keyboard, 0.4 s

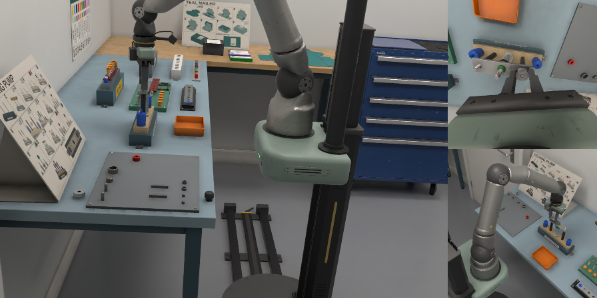R -221 426 1569, 0 100 0, 28 0 -96, 27. Base. Camera 598, 3 37 93, 100 -7 0

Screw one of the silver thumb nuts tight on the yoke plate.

> q31 z15
